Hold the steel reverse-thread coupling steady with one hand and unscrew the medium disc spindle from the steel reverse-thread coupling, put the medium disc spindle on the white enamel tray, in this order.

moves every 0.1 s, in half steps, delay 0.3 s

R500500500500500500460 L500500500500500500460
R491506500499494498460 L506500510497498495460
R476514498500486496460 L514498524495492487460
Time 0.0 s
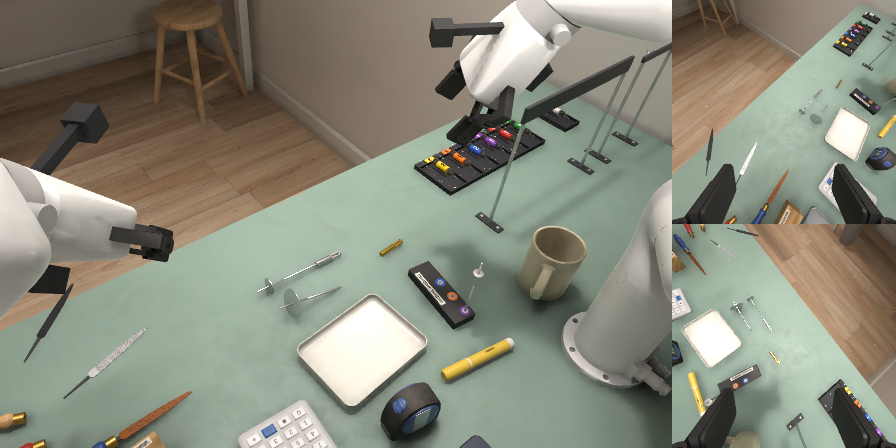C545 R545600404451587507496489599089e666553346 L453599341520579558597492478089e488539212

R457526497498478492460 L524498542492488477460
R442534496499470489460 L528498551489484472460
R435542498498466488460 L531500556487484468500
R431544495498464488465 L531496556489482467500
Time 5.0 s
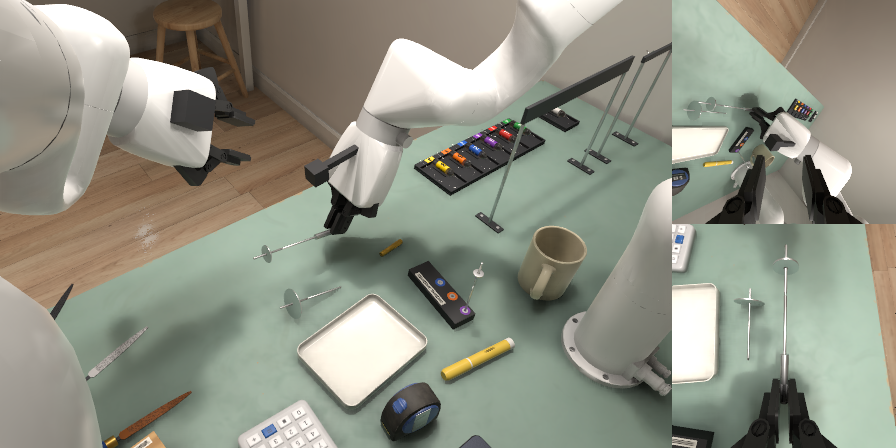C545 R508646398464589472438500579008e606531383 L476597383556564552499437578037e476525257

R486440533472494532500 L500500500431422435500
R488442532472494532500 L500500500431422438500
R489446529476494530500 L500500500431422438500
R492466518483494519500 L498498501432422437500
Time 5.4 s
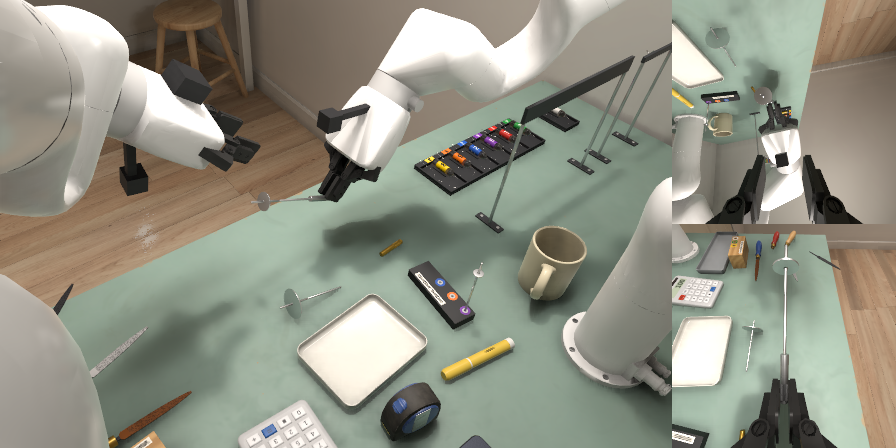C545 R505632405447571453434501575008e623540398 L476597383556564552434497575037e477525257

L503500501432422437500
R500498500 L500500500431422435500
L499500498435424438500
L498500501446438450500
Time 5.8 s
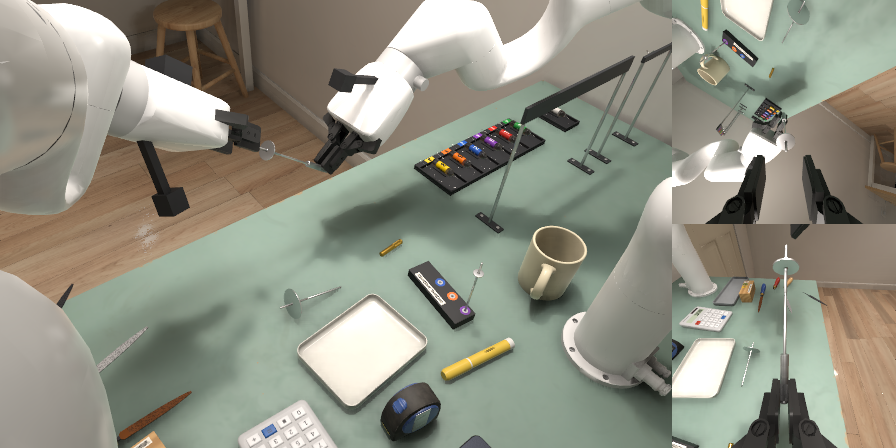C545 R504624409441557444431501573008e629548405 L476597383556564552418553522037e477525257

L502500499462456464500
L498500501479476480500
hold
hold
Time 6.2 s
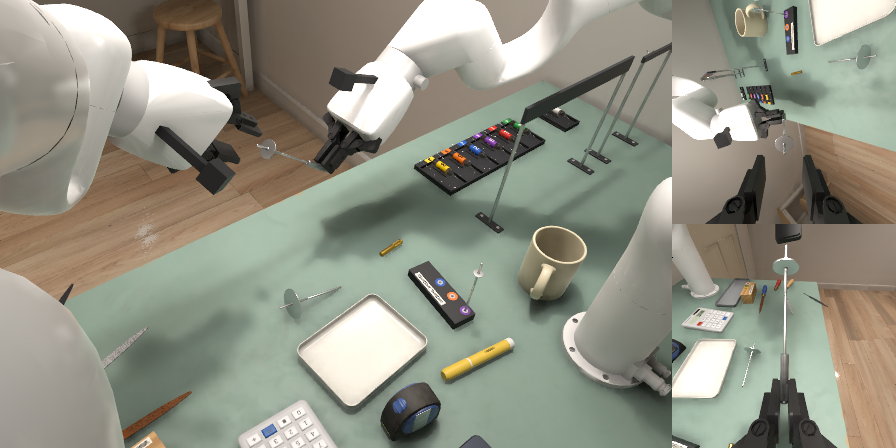C545 R504624409440557444432501573008e629548405 L476597383556564552441575470037e477525257

L500500500500500500500
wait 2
L510512510
L520522519500502500500
L531534526
L527532528
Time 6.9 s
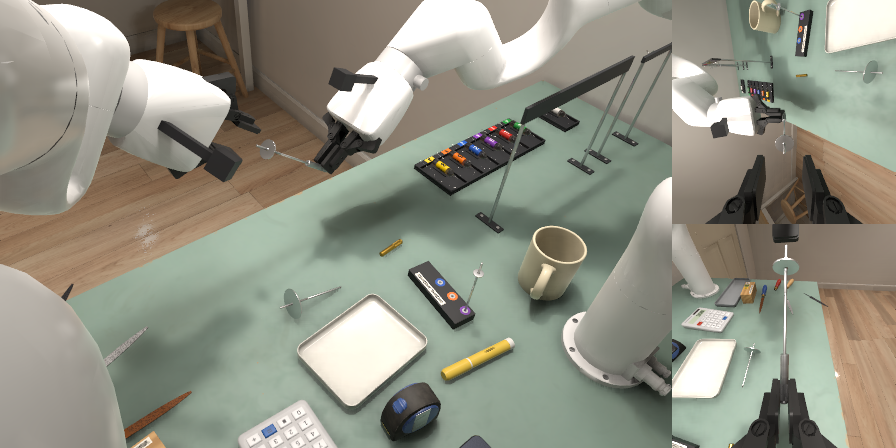C545 R504624409440557444432501573008e629548405 L476597383556564552449577461037e477525257

L526530526
L522524519
L509512511
hold
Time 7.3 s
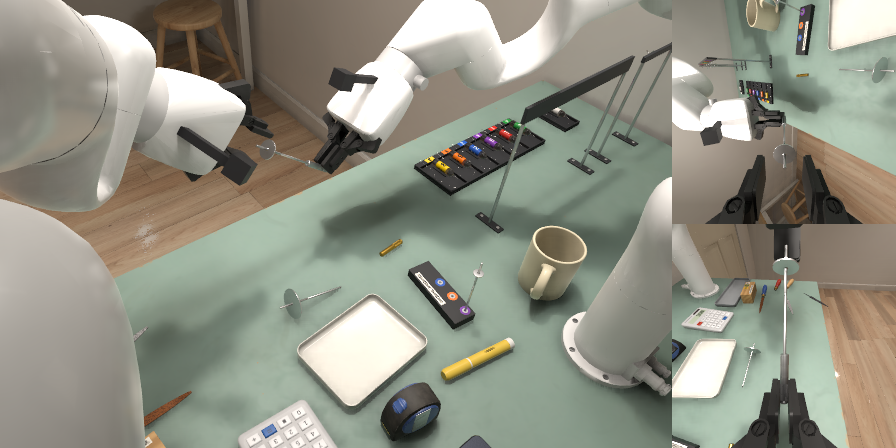C545 R504624409441557444432501573008e629548405 L480602387557564552448577462037e477526262

hold
L500500500500500500462
hold
hold
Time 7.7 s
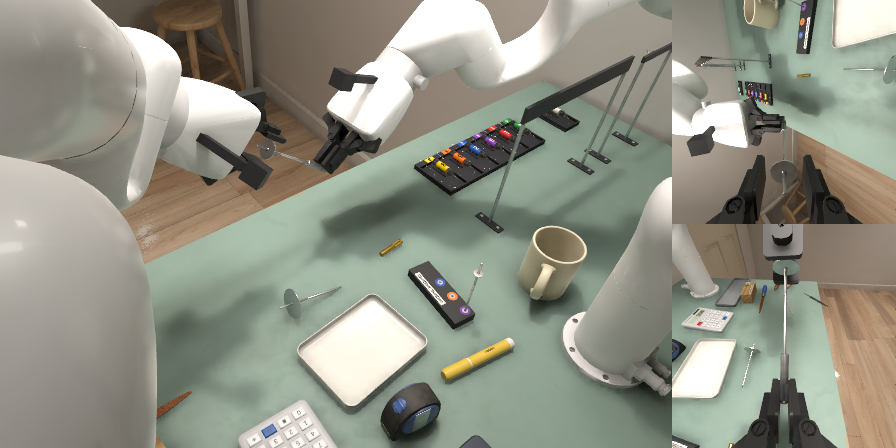C545 R504624409440557444432501573008e629548405 L483605390557564552448577462037e476526266

hold
hold
hold
hold
hold
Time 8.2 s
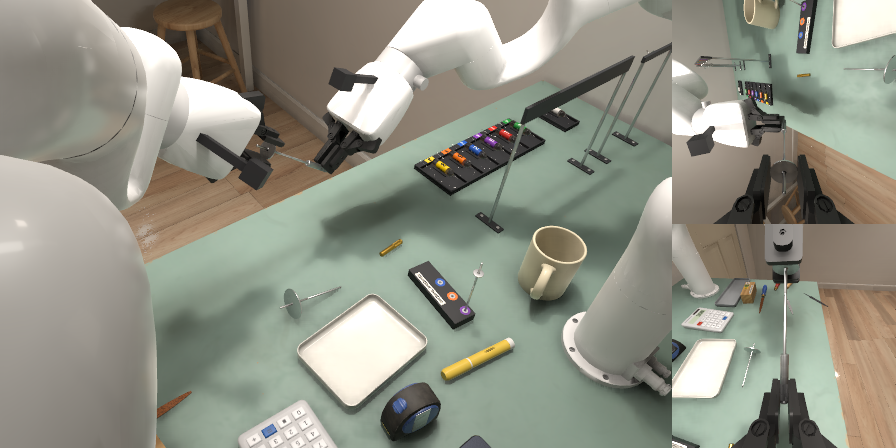C545 R504624409440557444432501573008e629548405 L483605390557564552448577462026e476526266

hold
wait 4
Le492500498
hold
L500498500
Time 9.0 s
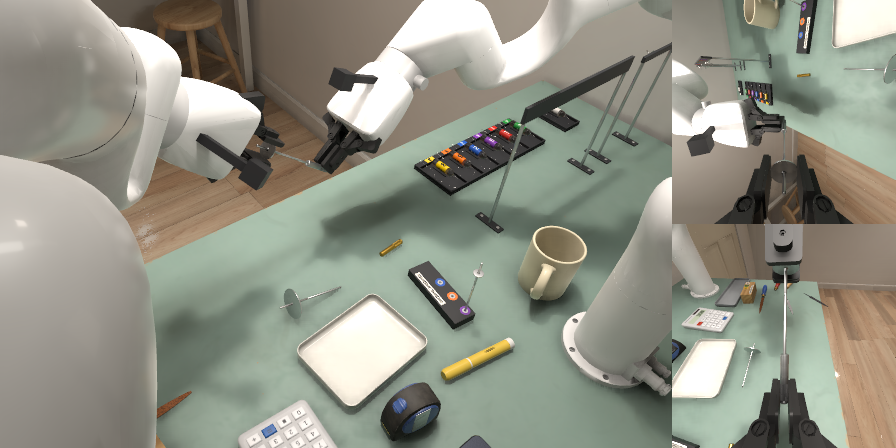C545 R504624409441557444432501573008e629548405 L483605390557564552448577462025e476526266

Le489500497
hold
Le481500495
R500500500 L500500500500500500500e474502494
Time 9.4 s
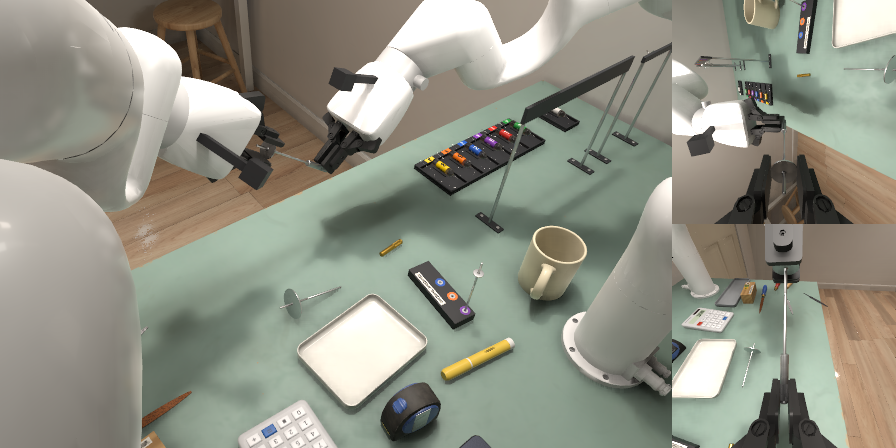C545 R504624409440557444432501573008e629548405 L483605390557564552448577462025e476526265

L500500500505506504500e469502494
L500502500519520517500e476502495
L500502500537540532500e484502495
L500500500552558547500e485502497
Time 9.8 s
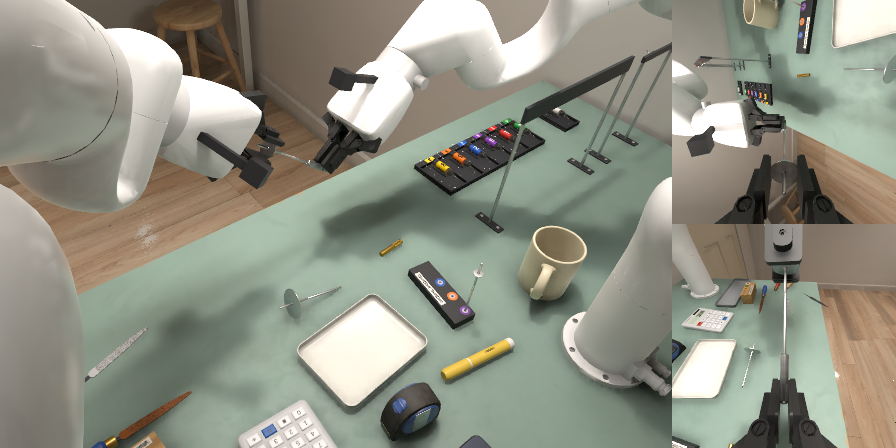C545 R504624409440557444432501573008e629548405 L483605390557564551448576462025e473526265

L500500500563572559500e480502497
L500500500568578563500e472504495
L500500500569580565500e464506493
L500500500568578563500
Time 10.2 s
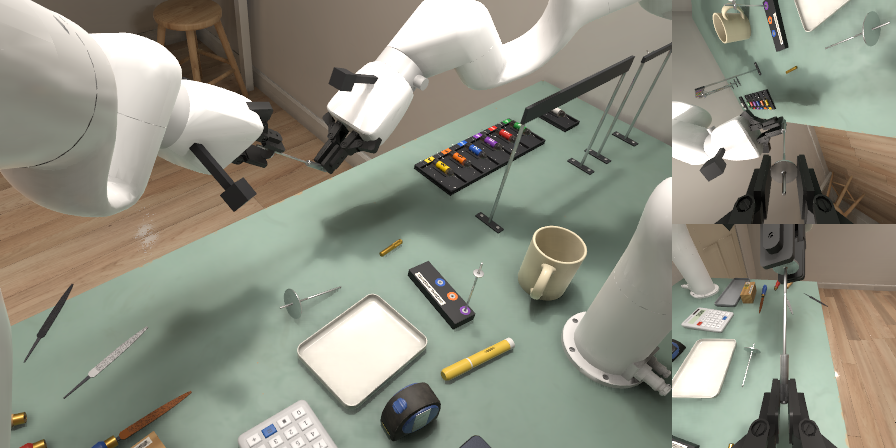C545 R504624409440557444432501573008e629548405 L483605390557564552425566499025e469527264

L500500500569578562500
L500500500569578562500
L500500500569578562500e441518492
L500500500570580564500e438522491
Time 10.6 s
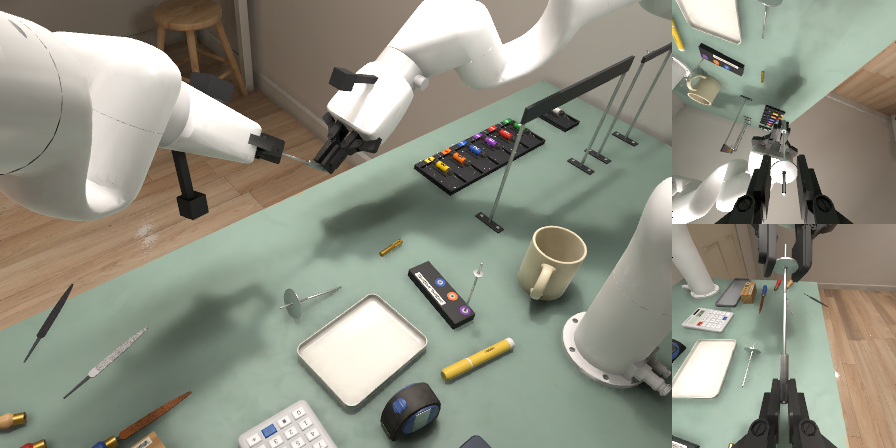C545 R504624409440557444431501573008e629548405 L483605390556565551427510568025e460528263

L500500500570580564500e436526492
L502500499569580562500
L502500499569580562500
L502500499569578562500
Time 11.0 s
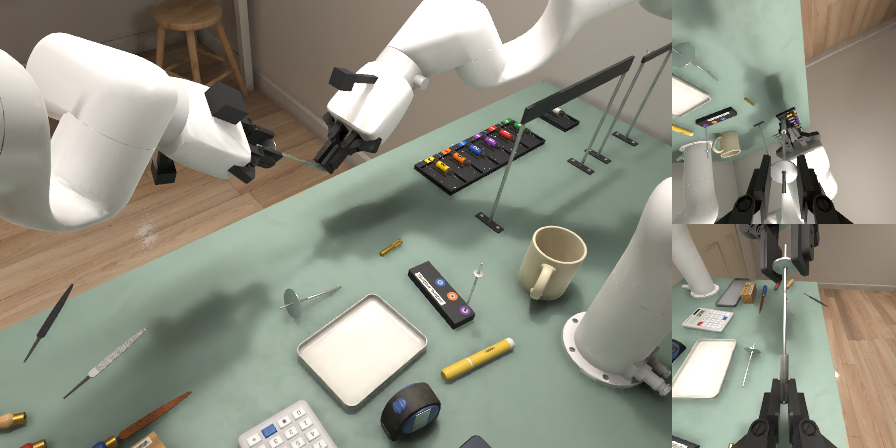C545 R504624409440557444432501573008e629548405 L483605390556565552471457586025e452531262

L502500499570578564500
L500500500568578563500
L500500500568578563500
L500502500569580562500
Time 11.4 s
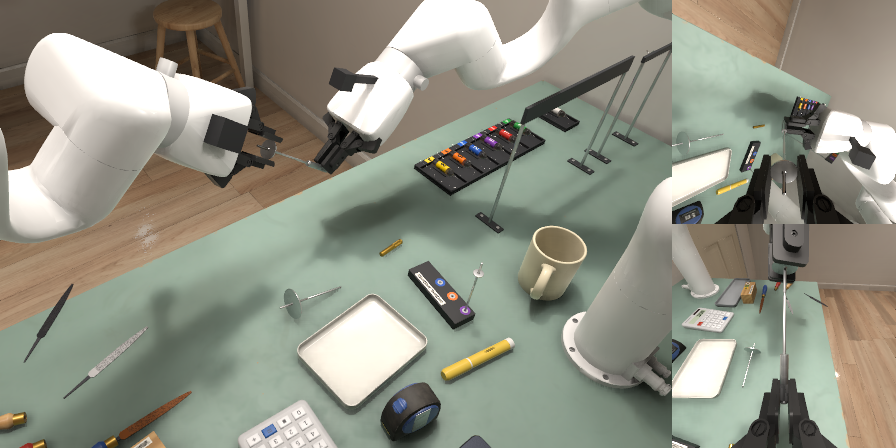C545 R504624409441557444431501573008e629548405 L483605390556564552544424547025e439537260

L500502500568578560500
L500500500567578561500
L500500500568580563500
L500500500568580563500e454548503
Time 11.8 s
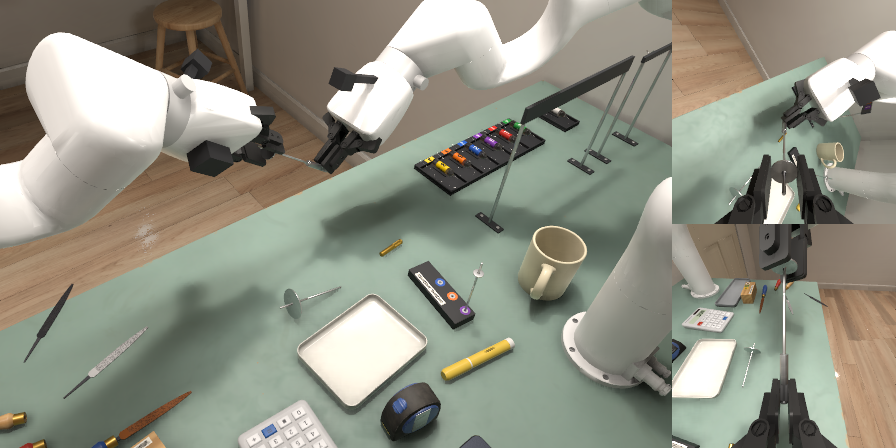C545 R504624409441557444432501573008e629548405 L483605390556564552581445480025e430544260

L500500500568580560500
L500500500568578560500
L500500500569580562500
L501500502569580562500
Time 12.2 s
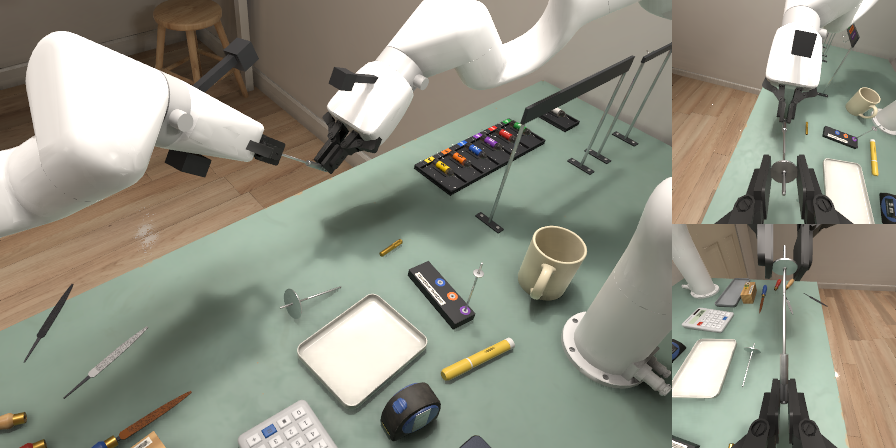C545 R504624409441557444432501573008e629548405 L483605390556565552567501426025e422552260

L500500500568580563500
L500500500568580563500
R500500500501500502500 L502500499568578563500
L500500500568578563500
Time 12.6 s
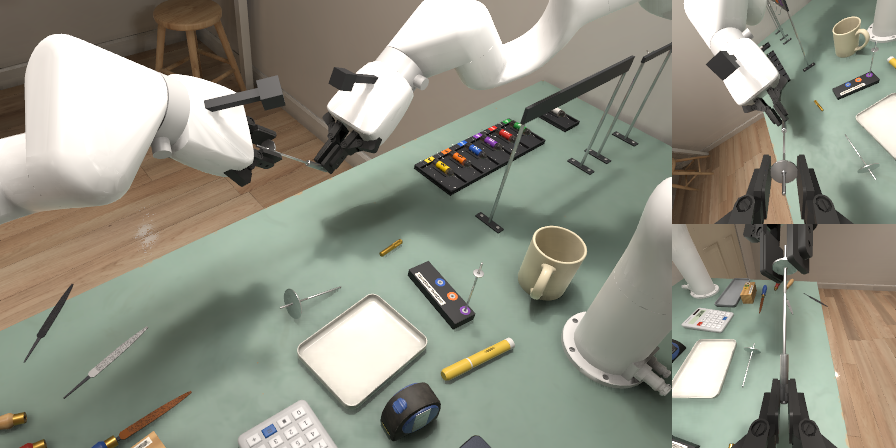C545 R504624409440557444432501573008e629548405 L483605390556564552519551416025e417559261

L500500500562572557500
L497498499546554541500
R500500500 L496496497527530524500
L496496497510514510500
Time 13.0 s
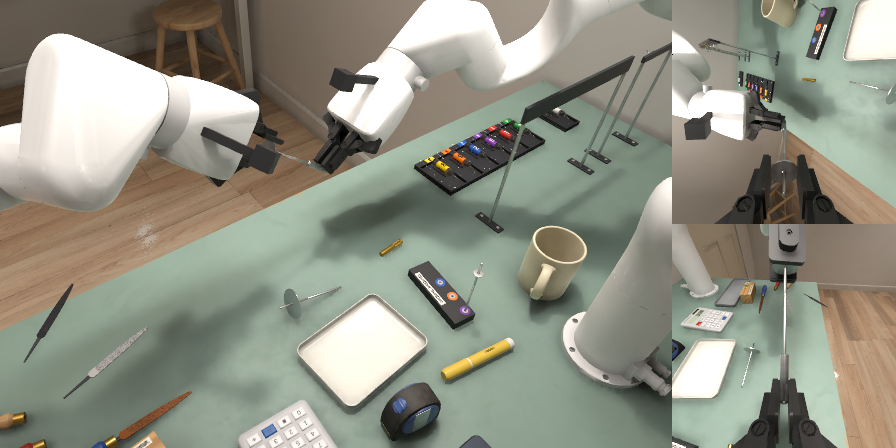C545 R504624409440557444432500573008e629548405 L483605390556565552454576455025e411570262

hold
L498498501500500500500
hold
hold
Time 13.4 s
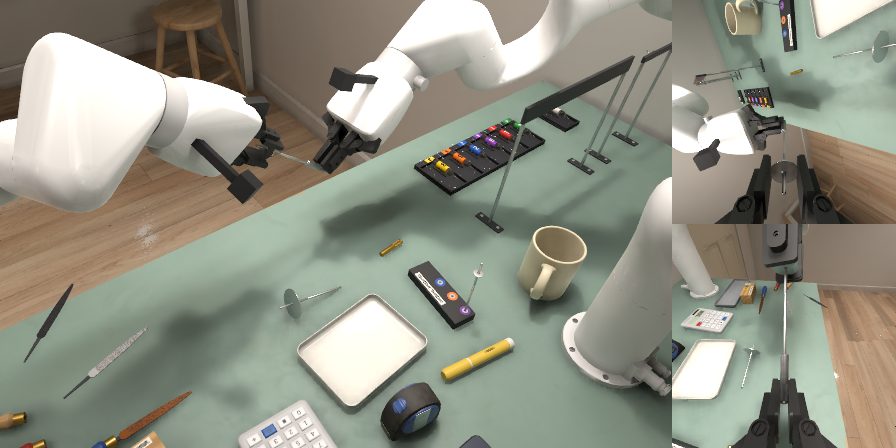C545 R504624409440557444432500573008e629548405 L483605390557565551436573479025e409575262

L497498499500500500512
hold
hold
hold
hold
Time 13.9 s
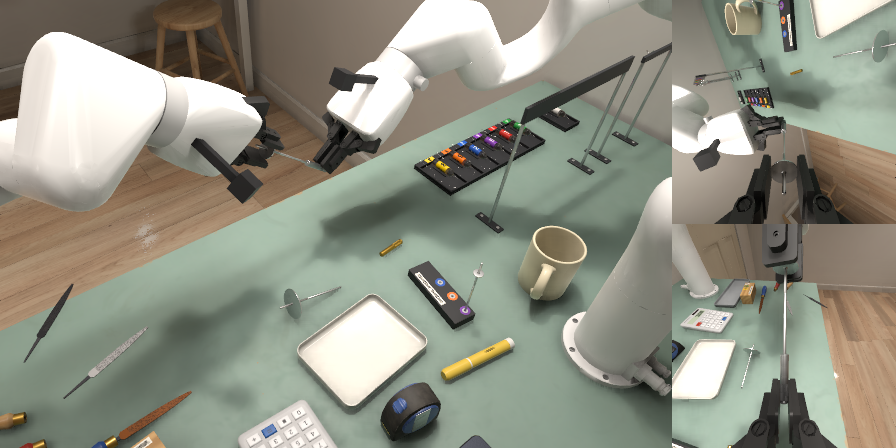C545 R504624409440557444432500573008e629548405 L483605390557565551436573479025e409575262

hold
hold
L503502501493492492500
L504504503482480485500
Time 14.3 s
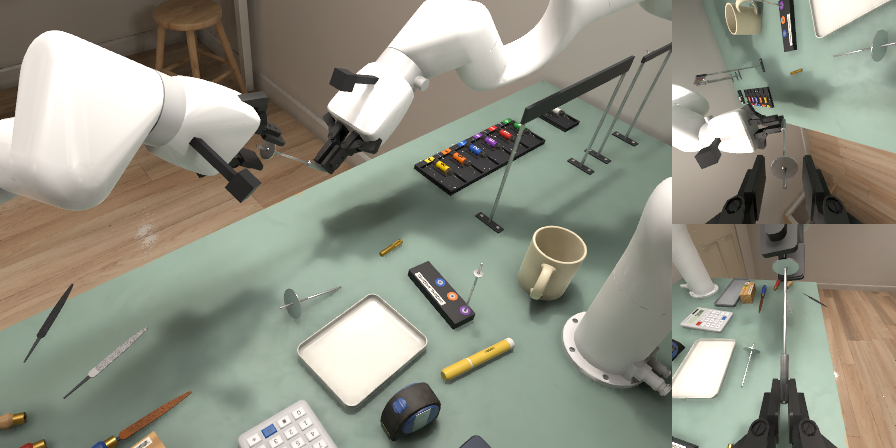C545 R504624409440557444432500573008e629548405 L482605390557565551436573479037e409575262

L504504503463458468500
L503500501445438451500
L500500500436424440500
L498500501432420437500
L500500500431420435500
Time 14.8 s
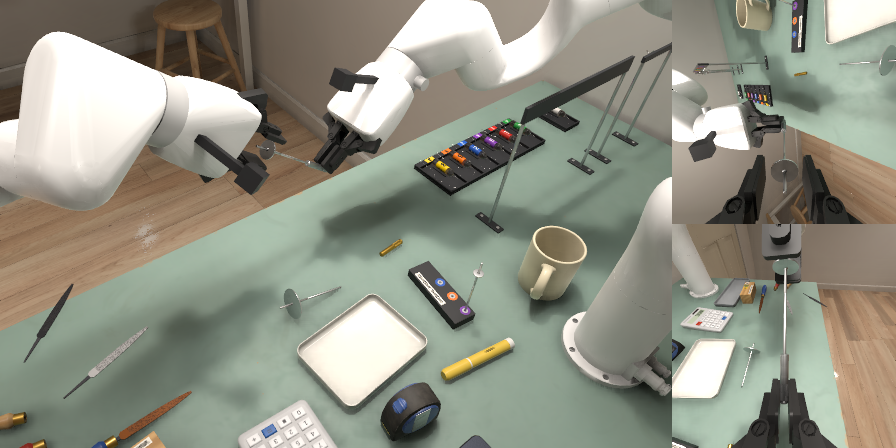C545 R504624409440557444432500573008e629548405 L483605390556565551453576456038e411570262

L497500499430420436500
L499502498430422436500
L502500499432422437500
L500500500432420437500
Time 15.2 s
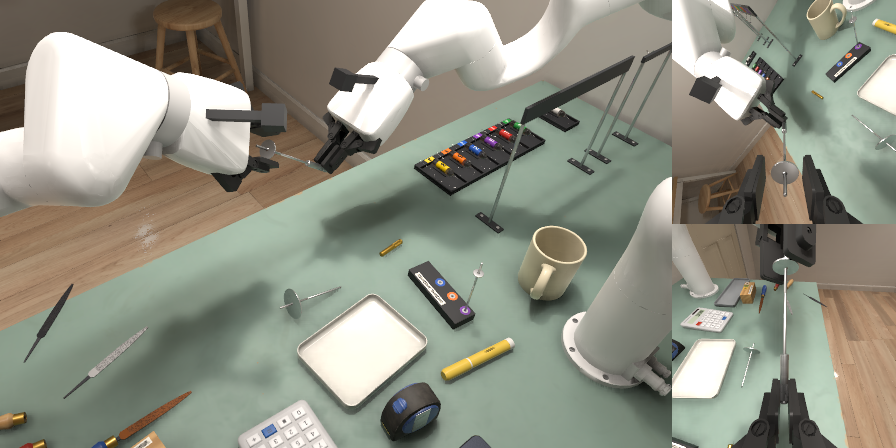C545 R504624409440557444432500573008e629548405 L483605390556564552509558419038e415562261

L498500501432420437500
L500500500431422438500
L500502500430422436500
L503498501432422437500
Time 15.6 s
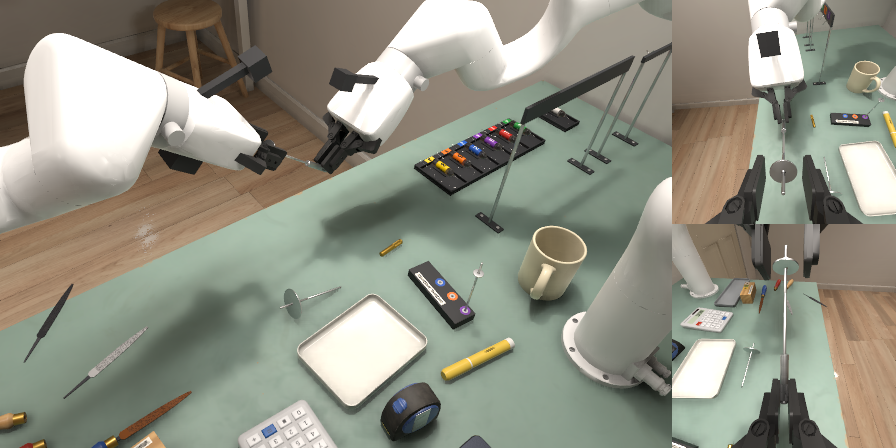C545 R504624409440557444432500573008e629548405 L483605390556564552571495430037e424550260

L500500500432420437500
L500500500432422437500
L500500500430420436500e542468502
L498498501431422438500
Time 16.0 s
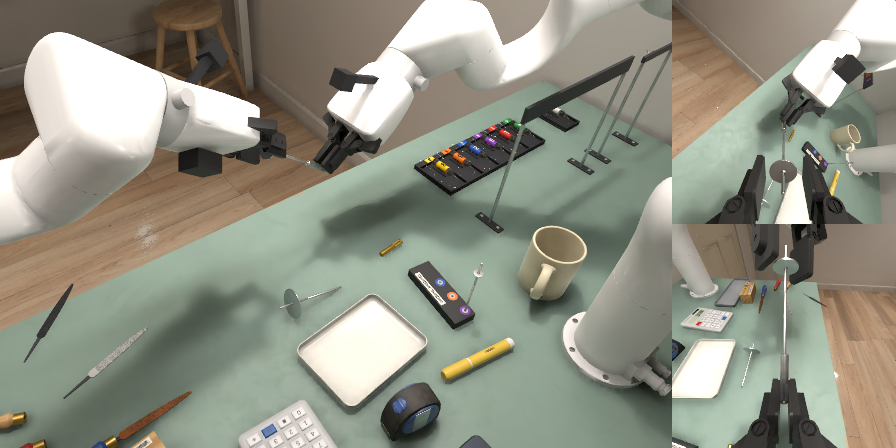C545 R504624409440557444432500573008e629548405 L483605390557564551581445479038e430544260

L502500499431422438500
L500500500431422438500
L500500500431420438500
L498498501431420438500
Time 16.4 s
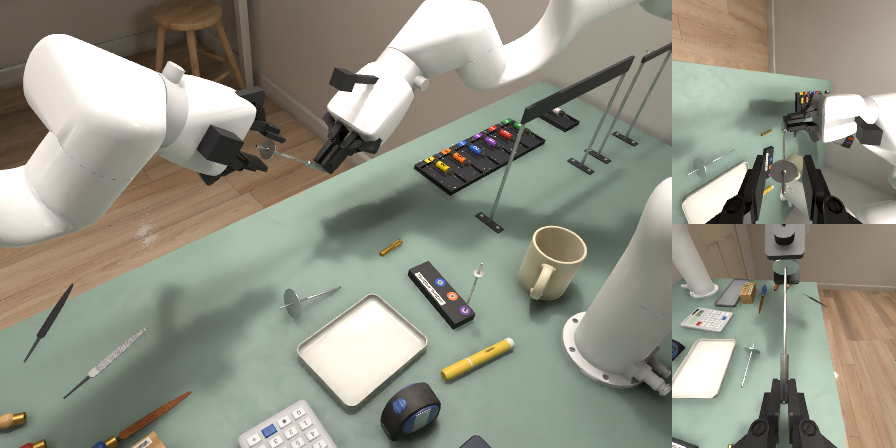C545 R504624409440557444432500573008e629548405 L483605390557564551538424553038e440536260

L503500501432422437500
L500500500431422435500e552480507
L500500500432422437500e551484506
L500500500430422436500e554484506
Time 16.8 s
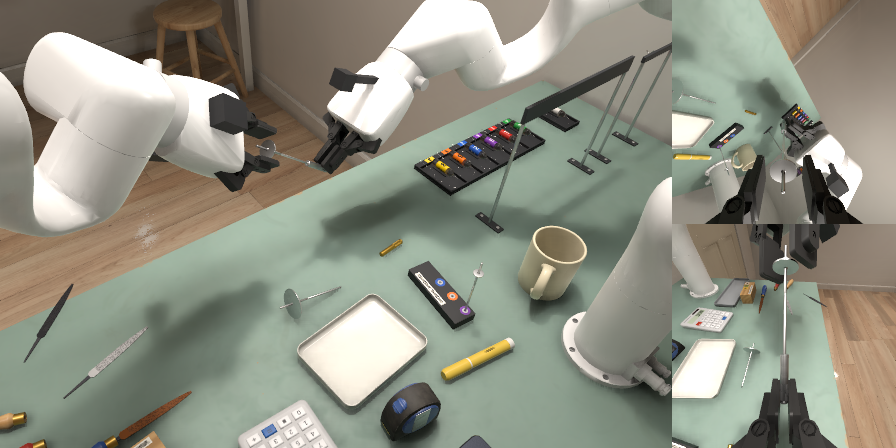C545 R504624409440557444432500573008e629548405 L483605390556565552472457585038e452531261

L500500500430422436500e555486508
L498500501430420436500e548490507
L498500501431420438500
L504500500432422437500
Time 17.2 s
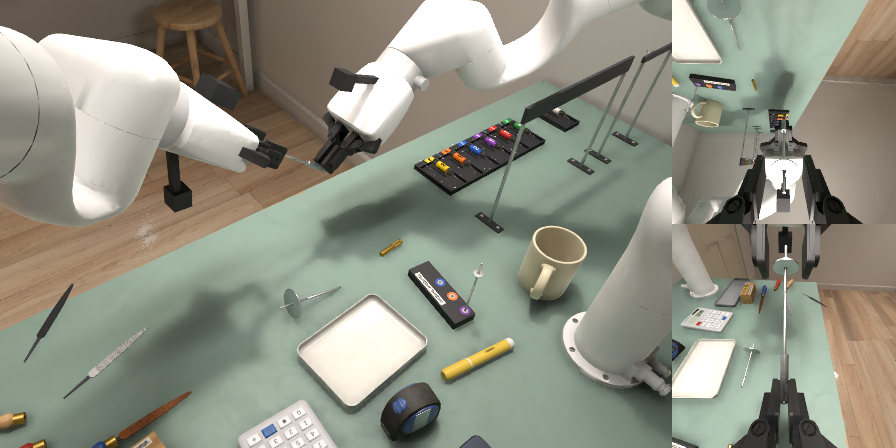C545 R504624409440557444432500573008e629548405 L483605390557564552428508569038e459528262

L499500498432422437500
L499500498442434446500
L500500500456452458500
L500500500476472477500
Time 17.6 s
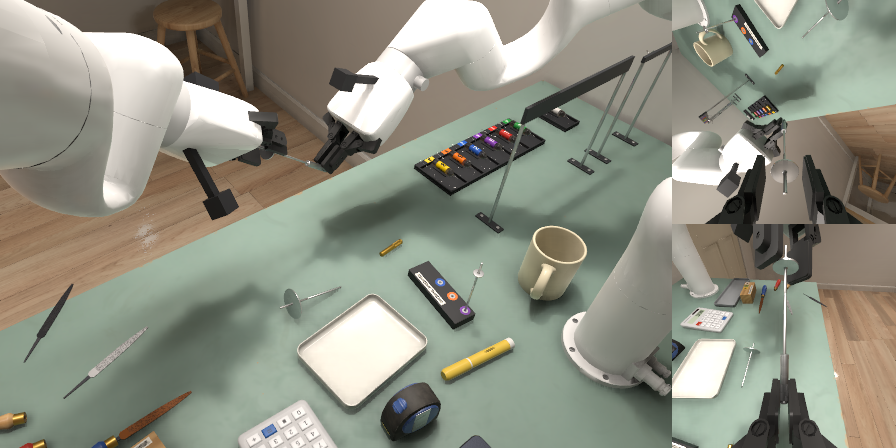C545 R504624409440557444432500573008e629548405 L483605390556564552424565501038e469526264

hold
L500500500497498499500
L500500500500500500462
L500498500500500500500
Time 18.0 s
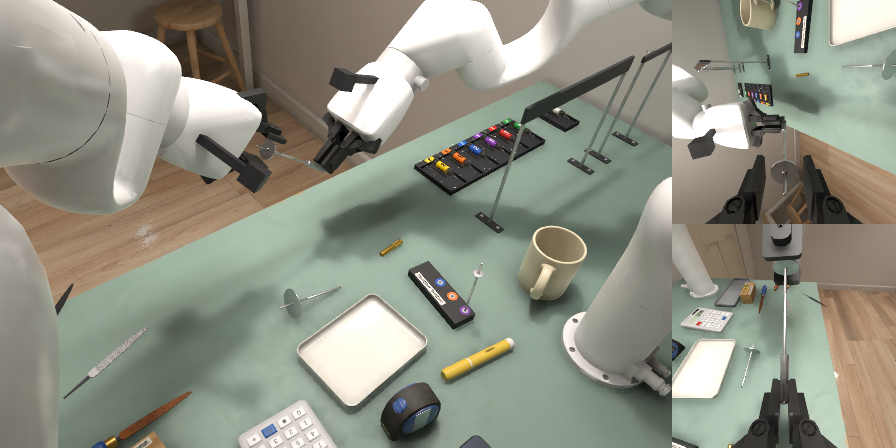C545 R504624409440557444432500573008e629548405 L483605390557564552447576463038e471526264

hold
hold
hold
hold
